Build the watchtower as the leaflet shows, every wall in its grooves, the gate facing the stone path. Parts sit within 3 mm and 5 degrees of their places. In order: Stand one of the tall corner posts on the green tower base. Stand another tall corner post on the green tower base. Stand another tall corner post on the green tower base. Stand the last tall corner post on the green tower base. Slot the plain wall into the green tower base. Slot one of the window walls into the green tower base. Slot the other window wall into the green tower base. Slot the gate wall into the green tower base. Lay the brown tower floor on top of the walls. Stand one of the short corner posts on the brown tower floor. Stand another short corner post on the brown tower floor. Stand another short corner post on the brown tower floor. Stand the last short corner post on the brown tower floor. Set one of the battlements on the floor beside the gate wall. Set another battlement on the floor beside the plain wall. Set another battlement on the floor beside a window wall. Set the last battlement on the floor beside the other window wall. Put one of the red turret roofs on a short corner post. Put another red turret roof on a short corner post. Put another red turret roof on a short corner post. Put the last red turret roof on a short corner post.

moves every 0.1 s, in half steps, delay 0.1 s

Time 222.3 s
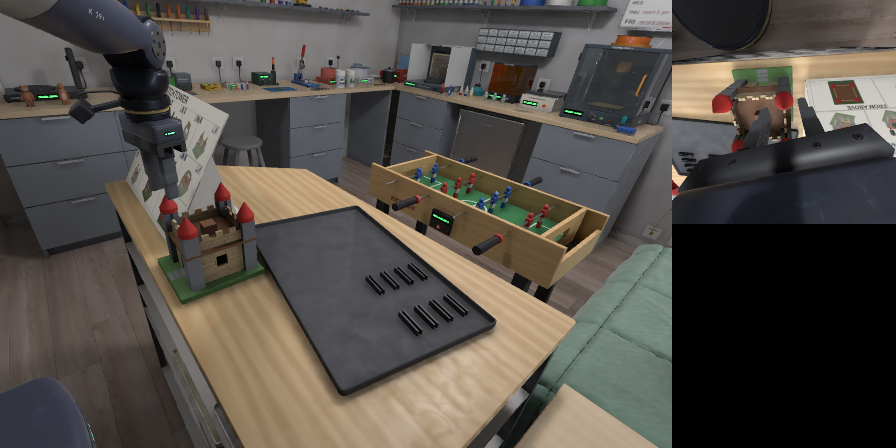C530 R429567390500600500421500561041e426475313

R496428452500500500540
R493448432500500500540
R490472423498500500540
R491486430498500500540
R494492452
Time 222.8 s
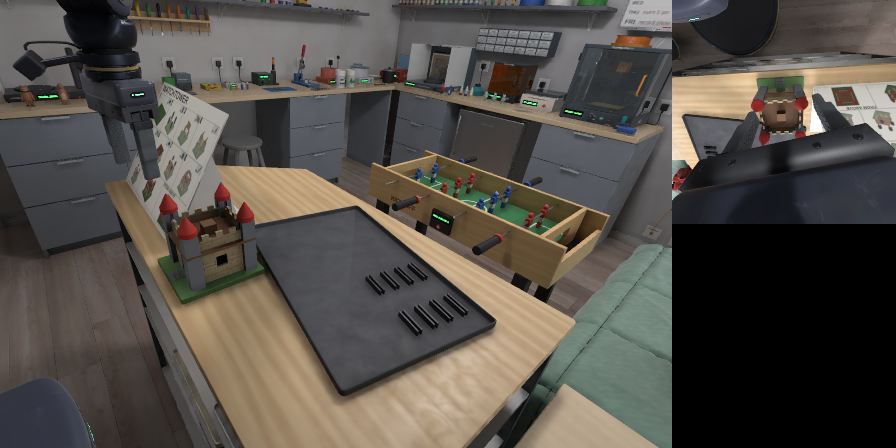C530 R427553374500600500421500561084e425469295

R498496474
hold
hold
hold
hold
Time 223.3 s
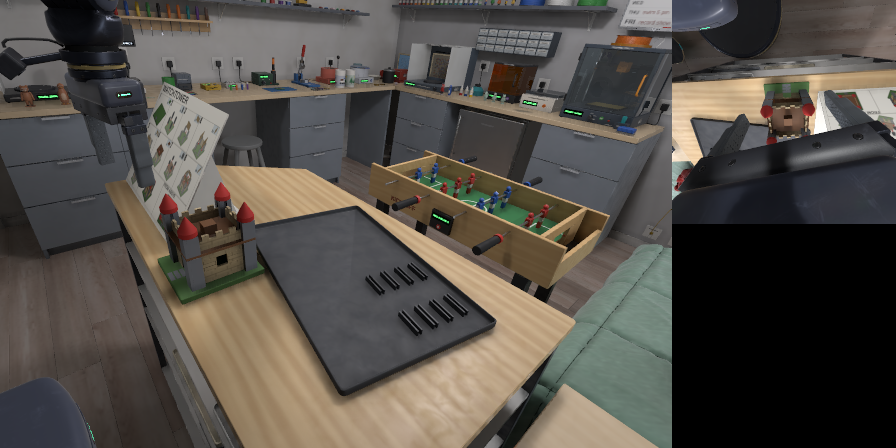C530 R426553370500600500421500561110e425468289

hold
hold
hold
hold
hold
